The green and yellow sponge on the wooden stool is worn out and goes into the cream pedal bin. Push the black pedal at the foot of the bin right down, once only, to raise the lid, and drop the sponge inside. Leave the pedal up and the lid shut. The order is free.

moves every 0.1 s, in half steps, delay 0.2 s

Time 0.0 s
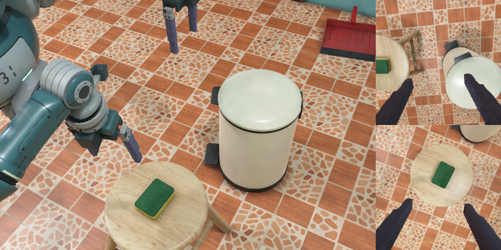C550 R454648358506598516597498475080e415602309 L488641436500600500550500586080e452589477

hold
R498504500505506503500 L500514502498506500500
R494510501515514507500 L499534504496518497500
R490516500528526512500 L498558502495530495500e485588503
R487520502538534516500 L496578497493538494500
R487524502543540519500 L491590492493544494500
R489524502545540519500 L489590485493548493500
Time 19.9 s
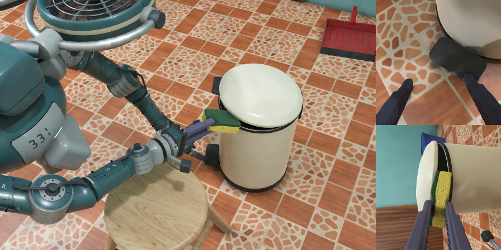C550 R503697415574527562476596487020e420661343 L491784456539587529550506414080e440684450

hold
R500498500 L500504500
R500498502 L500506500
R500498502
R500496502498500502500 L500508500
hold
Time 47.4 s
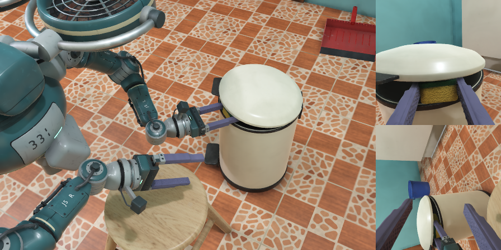C550 R491683370585543530458590490080e413642306 L521704434594508534535500406050e440680459

L510498510500492498500
L511498508500492500500
L511500508500494500500
L510500510500494500500
L510500510500494500500
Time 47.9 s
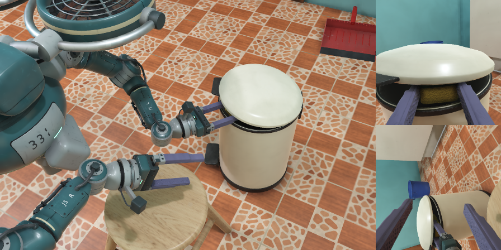C550 R491683370585543530458590490080e413642306 L523704436591507541541500409050e442681456

L511500508
L511498508
L509498508
hold
hold
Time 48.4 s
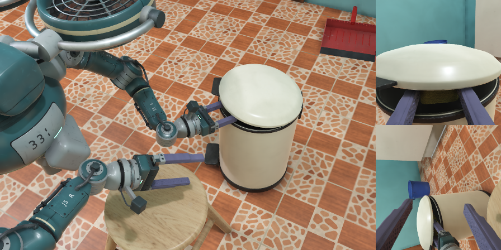C550 R491683370585543530458590490080e413642306 L525705438590508544544500410050e443681455

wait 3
L502498498
hold
L502498500
L502498500
hold
L502498500500500500530
hold
hold
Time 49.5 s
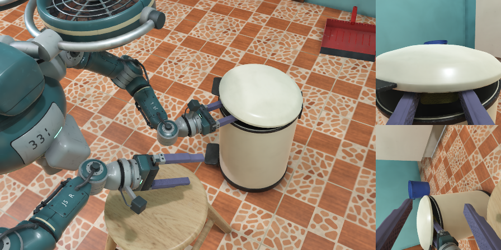C550 R491683370585543530458590490080e413642306 L526704438590508544544500410050e443681455

hold
hold
hold
hold
L499500496
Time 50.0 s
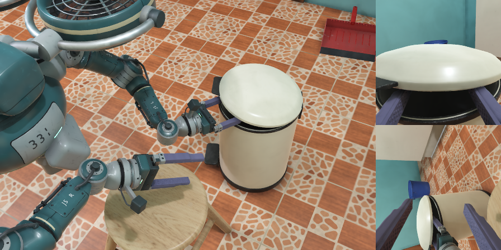C550 R491683371585543530458590490080e413642306 L526704439590508544544500410080e443681455

L491500494
L482500490
L472502486
L467504483
L465504483
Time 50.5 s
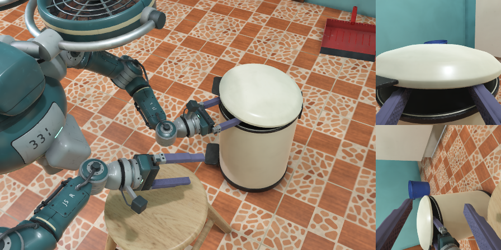C550 R492683371585542530458590490080e413642306 L524704437590508544544500410080e441682455

L469502483
L472502486
L474500488500500498500
L474500488
L468496485500500502500
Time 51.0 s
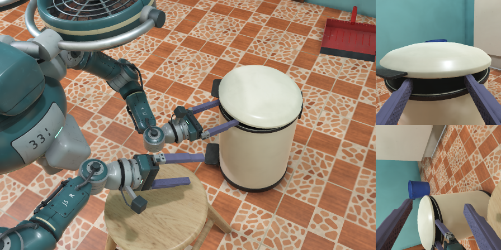C550 R492683371585543530458590490080e413642306 L515705433590508544544500410080e438684454

L461492480499502504500e493502503
L456482477496504511500e492498509
L456472477490506520500e482500510
L461466480489506524500e474506507
L467462483489506524500e476510499
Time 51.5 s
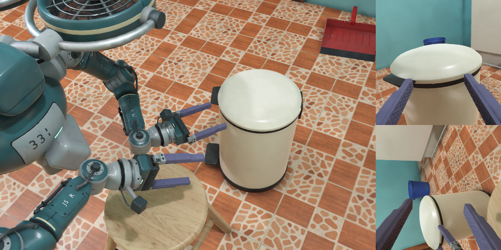C550 R492683371585543530458590490080e413642306 L507703429590512542542500409080e436684455

L476464487492504519500e483508492
L486472489493504513500e488506489
L493484494496502507500e493506493
L496494497
L500498500500500500500
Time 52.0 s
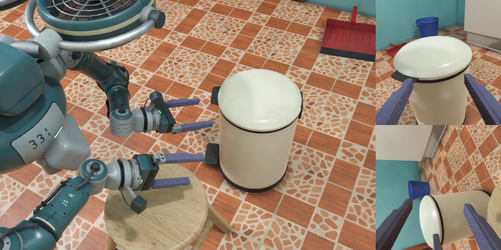C550 R492683371585543530458590490080e413642306 L499694425587533536538500407080e431686455

hold
hold
L500500500
hold
hold
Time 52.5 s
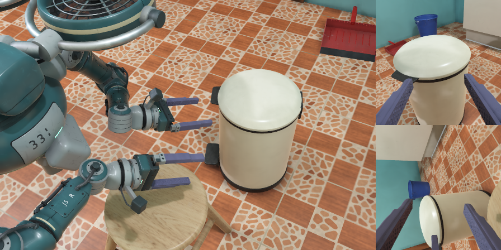C550 R492683371585543530458590490080e413642306 L498693424587534535537500407080e431686455

hold
hold
hold
hold
hold
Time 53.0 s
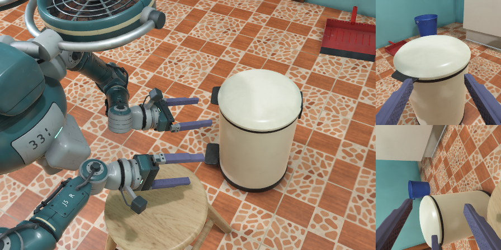C550 R492683371585543530458590490080e413642306 L498693424587534535537500407080e431686455

done
